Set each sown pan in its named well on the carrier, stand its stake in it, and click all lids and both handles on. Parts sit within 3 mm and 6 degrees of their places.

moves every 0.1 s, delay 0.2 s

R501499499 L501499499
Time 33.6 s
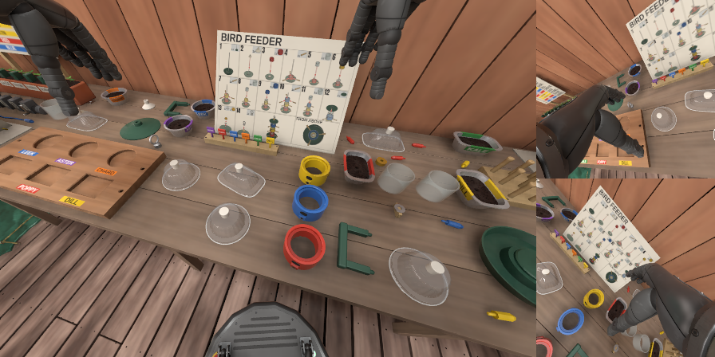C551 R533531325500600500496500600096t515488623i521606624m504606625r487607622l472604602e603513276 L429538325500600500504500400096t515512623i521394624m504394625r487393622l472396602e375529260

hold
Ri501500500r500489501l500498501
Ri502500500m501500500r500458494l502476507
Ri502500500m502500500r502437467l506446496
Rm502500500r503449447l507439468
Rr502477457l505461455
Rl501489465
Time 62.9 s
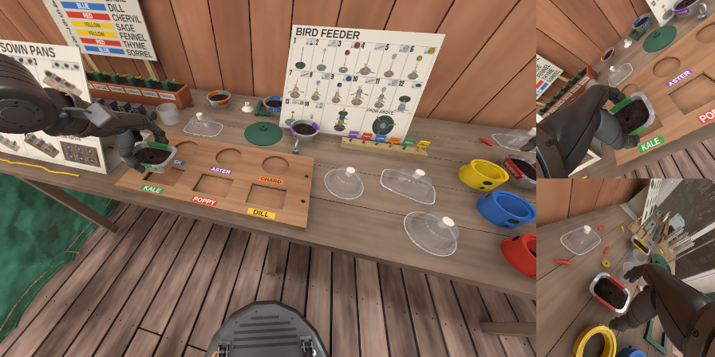C551 R671577333499600499599500487087t515496624i523598626m506598625r490540566l478539560e627542260 L429580329499600500477500403064t515493624i524412625m506416626r490457556l478458551e367548253

hold
hold
hold
hold
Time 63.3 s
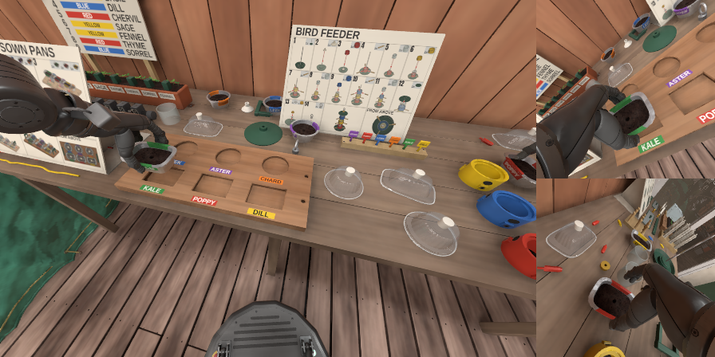C551 R676584333499600500598501480087t515496624i523598626m506598625r490540566l478539560e626544263 L429580329499600500477500403064t515493624i524412625m506416626r490457556l478458551e367548253

hold
R497498500 L499500500
L498500500
hold
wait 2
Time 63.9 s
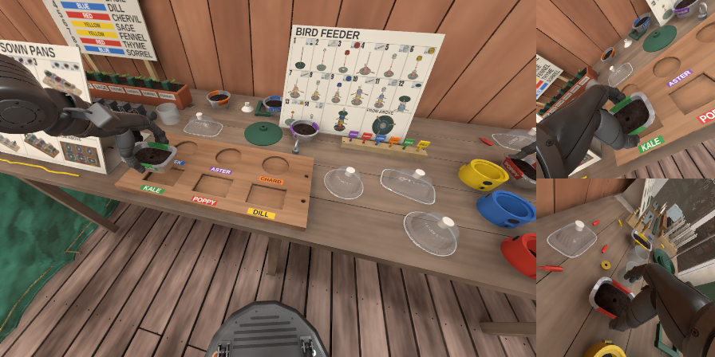C551 R676584334500600500598500480087t515496624i523598626m506598625r490540566l478539560e626544263 L429580330499600500477500403064t515493624i524412625m506416626r490457556l478458551e367548253

L500507498501501499500
L500516497502502498500e497503492
L500522496503502498500
R499499499 L500521497
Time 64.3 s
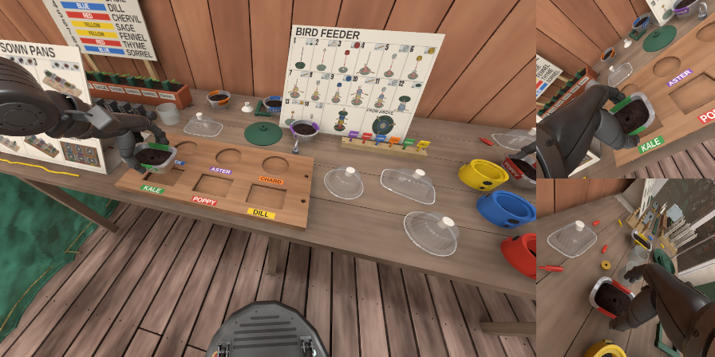C551 R676584334499600500598501480087t515496624i523598626m506598625r490540566l478539560e626544263 L429582330500600501476501403064t515493624i524412625m506416626r490457556l478458551e366548252

R499510498 L500519498
R500519497500500499500 L500515499
R500525497 L499509499
R500522498
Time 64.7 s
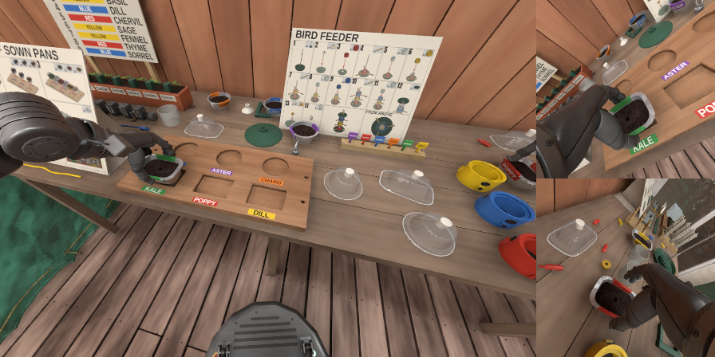C551 R676589334500600500598500480087t515496624i523598626m506598625r490540566l478539560e626545263 L429592330501600503475503403064t515493624i524412625m506416626r490457556l478458551e365552250

R499513499500500500500
R499504499
hold
Rt500504500i500499500m500497500 Lt499491500i499505500m500505500
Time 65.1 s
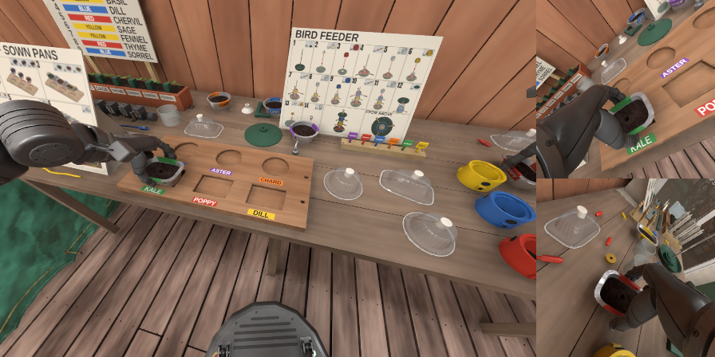C551 R676595334500600500598500480087t515496624i523598626m506598625r490540566l478539560e627548262 L429593330501600503475503403062t515491624i524412625m506416626r490457556l478458551e365552250

Rt500509500i500493500m500492500 Lt500497500i500502500m500502500
Rt500513500i500490500m500488500 Lt500501500i500499500m500499500
Rt500512500i500490499m500488500 Li500499500m500499500
Rt500501500i500502499 Lt500501500i500498500m500498500
Rt500505500i500501500m500501499 Lt500502500i500498500m500498500
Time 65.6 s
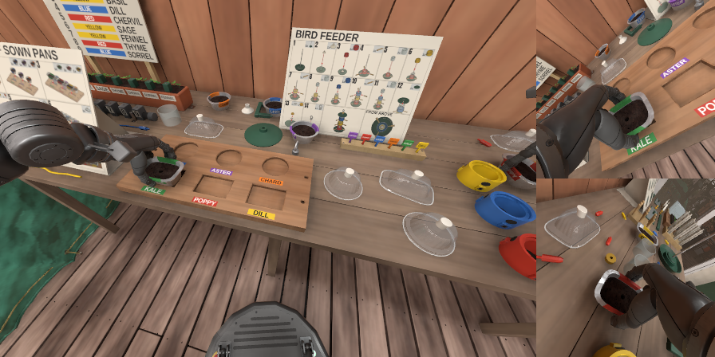C551 R676595334500600500598500480070t515505624i523591626m506588625r490540566l478539560e627548262 L429593330501600503475503403066t515493624i524411625m506415626r490457556l478458551e365552250

Rt500510501i500498501m500501500r500500497l501500497 Lt500505500i500494500m500493499r500501501l500501501
Rt500514500i500495501m500498500 Lt501512500i500492500m500487499r500503503l501502503
Rt501511500m500495500r500500497 Lt501510500i500491500m500490499r500502506l500502505
Rt501511499i499492500m500492499r500500497l501500498 Lt500505500i500496500
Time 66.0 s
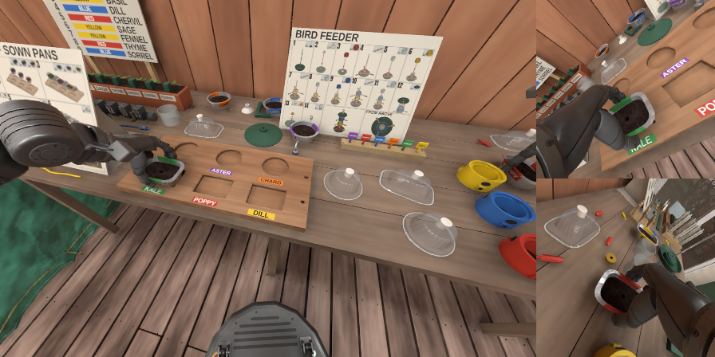C551 R676595333500600500598500480067t515508625i524592625m506588625r490540564l479539558e627548262 L429593330501600503475503403074t515497624i524406625m506410626r490458557l478459551e365552250

Rt501511499i499491500m500492499l501501498 Li500501500m500499500r500500503
Rr500500497l500500498 Li500503500r500500502l501500502
Rt500512499i500494500r500500497l500500498 Lr500500502
Lr500500502l501500502
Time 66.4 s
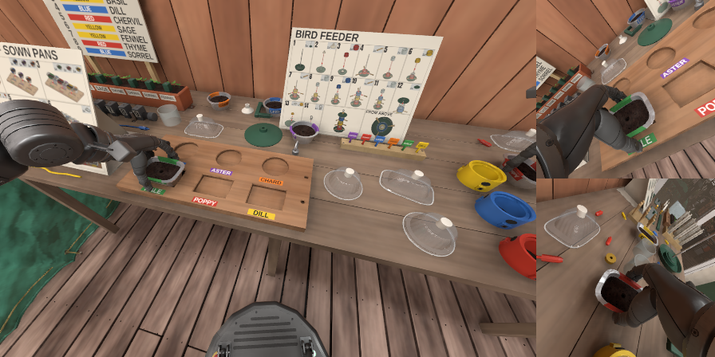C551 R676595333500600500598500480064t515509624i523590625m506586625r490540561l479540555e627548262 L429593330501600503475503403089t515505624i524400625m506402625r490460562l478461556e365552250

Rr500501497l500501498 Lr500500502l500500502
Lr500500502
R499491499 L500493499
R499477499t501511500r500501499l500501499 L499482499l500500501
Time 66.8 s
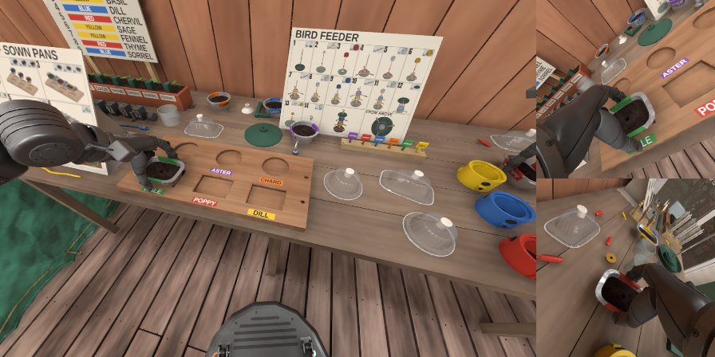C551 R676595333500600500598500480063t515510624i524589625m507586625r490540558l479540553e627548262 L429593330501600503475503403088t515505624i524402625m506402625r490460564l479461558e365552250

R497460499 L494471496
R492447499500499500500 L485465488
R478449498500496500500t501512499i500491500m500492499r499501499l500501499 L474469479
R459462497500492500500e504488486 L464478472
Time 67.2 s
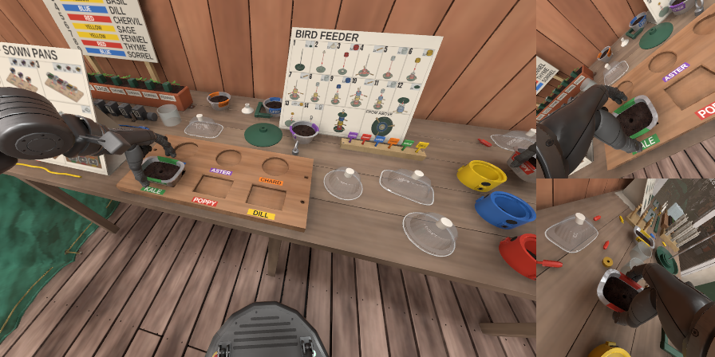C551 R675586333500600500598500480059t515512624i524588625m507584625r490541557l478541552e626544262 L428586329501600503475504403088t515505624i524402625m506402625r490460566l478461560e364550248

R445479495500489500500e507494480 L459489469
R438490495500487500500 L459495469
R436498495499487500500 L465501472
R436498497500487500500 L473498479
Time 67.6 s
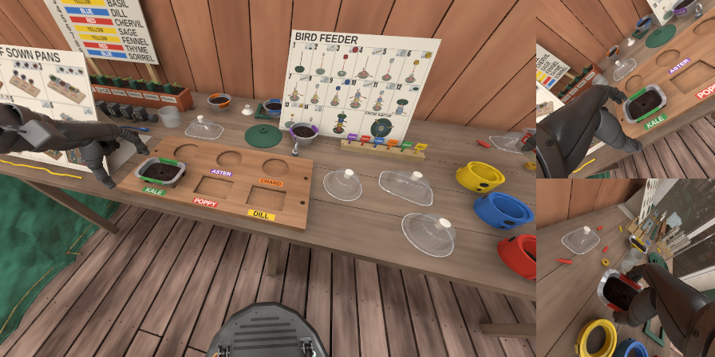C551 R662574333501600501599500489058t516512624i524587625m507583625r490542556l478542551e628542259 L417578321501600504475504403088t515505624i524402625m506402625r490460566l478461560e361552236

R436500496500487501500 L482499486
R436501495499487501500 L491500493
R436501495499486501500e497494505
R436500496499486501500e495490508
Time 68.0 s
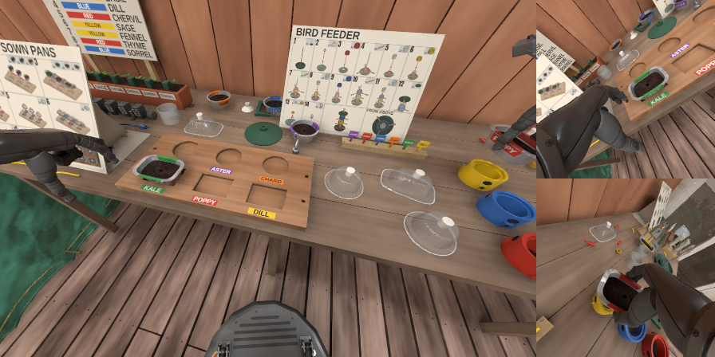C551 R635572331501600501600499509058t516512624i524587625m507583625r490542556l478542551e630542254 L405577311501600504475504403088t515505624i524402625m506402625r490460566l478461560e360555222

R435500496500487501500
R435500496500487501500
R435500496499487501500
R435500496499486501500e484478520
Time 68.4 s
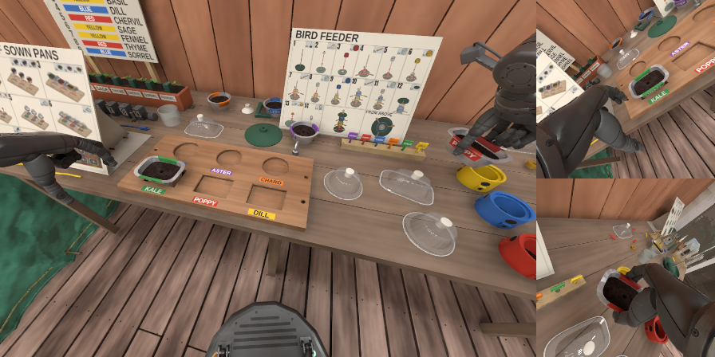C551 R611573330502600501596498526058t516512624i524587625m507583625r490542556l478542551e627540259 L405578311501600503475504403088t515505624i524402625m506402625r490460566l478461560e360555222

R435501496499486501500e480468519
R436500496500487501500e476462518
R436499495500487501500e473468521
R437499495500487501500e471475524 L500499499
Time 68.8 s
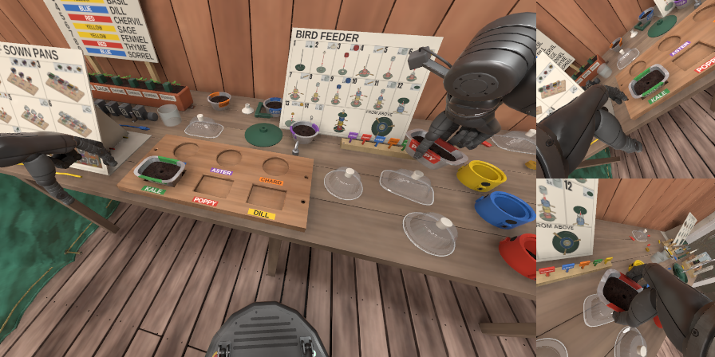C551 R589573329501600500591499541058t516512624i524587625m507583625r490542556l478542551e623533265 L405578312501600503475503403088t515505624i524402625m506402625r490460566l478461560e360555222

R437500495499486501500e467476525
R437499496499486501500e463472523
R437499495500487501500e460475523
R437499495500487501500e457481524
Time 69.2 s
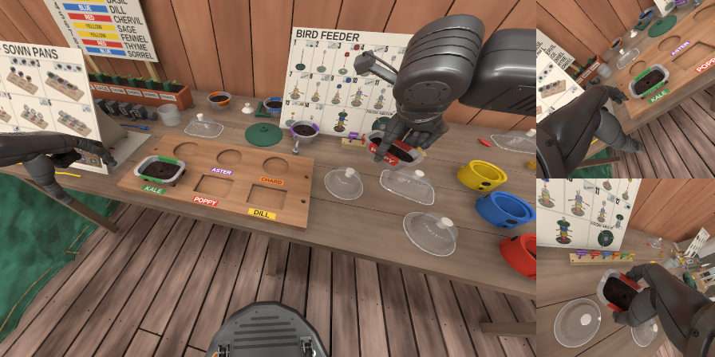C551 R564573328501600500582499557058t516512624i524587625m507583625r490542556l478542551e611521274 L405578311501600503475504403088t515505624i524402625m506402625r490460566l478461560e360555222

R437500495500487501500e457487524
R437499496500487501500e455489523 L501498499
R438499496500487501500e454492521
R438499495500486501500e452494519
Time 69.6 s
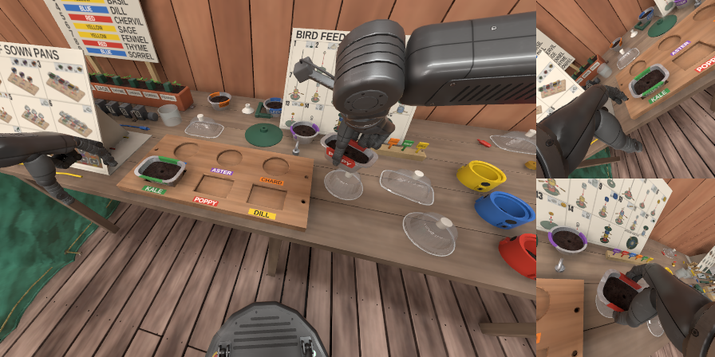C551 R537573326501600500570499572058t516512624i524587625m507583625r490542556l478542551e591512285 L405578311501600503475503403088t515505624i524402625m506402625r490460566l478461560e361555222

R438499495500486500500e452495516
R438499495500487501500e451496513
R438499495500487501500e450498511
R438499495500487501500e451501509
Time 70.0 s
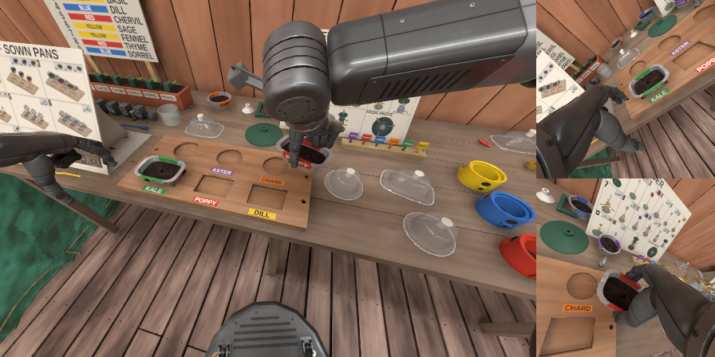C551 R512573325501600500556499583058t516512624i524587625m507583625r490542556l478542551e572510292 L405578311501600503475504403088t515505624i524402625m506402625r490460566l478461560e361555222

R438499496500486501500e451503507
R439500496500487501500e451507506
R440501496501487501500e452514507
R441506495501487501500e454526511
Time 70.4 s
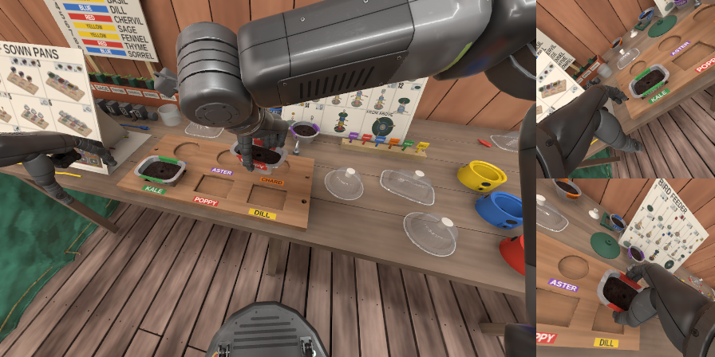C551 R488574324501600499540500592058t516512624i524587625m507583625r490542556l478542551e553511295 L405578311501600503475503403088t515505624i524402625m506402625r490460566l478461560e361555222

R451513496501489501500e460536514
R468519497500493501500e473533512
R484518498e486521507
Re493510503
